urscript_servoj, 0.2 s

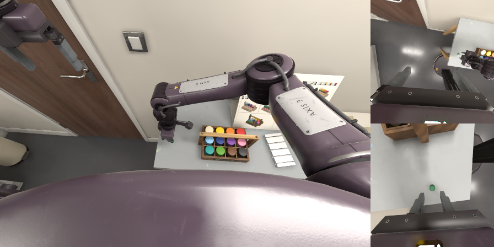R joints 80 -3 -113 80 -67 -6 91, 396 70 78, 0 0 -100, -99 13 0, 40. L joints -10 139 23 109 -77 47 129, 421 334 472, 0 0 -100, 0 -100 0, 110. Torso joints 886. Base. Head 0 62. Camera 120 3 728, 47 0 -88, 0 -100 0
servoj([1.3964, -0.0503, -1.9656, 1.3925, -1.1607, -0.1048, 1.5850]) # right
rq_move(162) # right
servoj([-0.1690, 2.4229, 0.3960, 1.8970, -1.3506, 0.8221, 2.2469]) # left
rq_move(0) # left
set_torso([0.886])
set_base([0.000, 0.000, 0.0000])
set_head([0.0000, 1.0825])

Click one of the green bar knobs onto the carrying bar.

servoj([1.3781, -0.0576, -1.9786, 1.3687, -1.1451, -0.1112, 1.5716]) # right
set_base([0.000, 0.000, 0.0002])
set_head([0.0015, 1.0813])
